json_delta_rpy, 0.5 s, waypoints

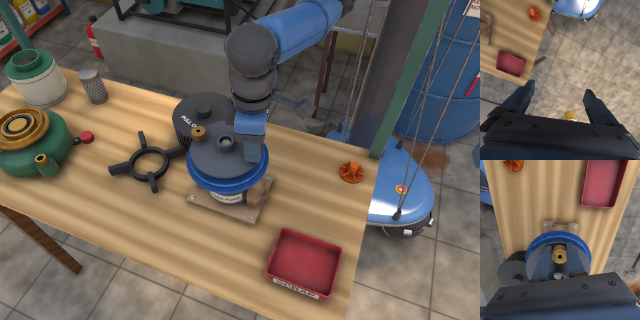R 549 -413 184, 0 0 -100, 100 2 0, 27. L 637 -39 327, 0 0 -100, 0 100 0, 94. Base. Camera 973 -350 716, -59 -13 -80, -15 99 -4

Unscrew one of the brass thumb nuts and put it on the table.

{"right": {"position": {"x": 0.1, "y": 1.2, "z": 0.6}, "rotation": {"roll": 0.0, "pitch": 0.0, "yaw": 65.3}, "grip": 0.00}, "left": {"position": {"x": -0.1, "y": 0.6, "z": 0.0}}}
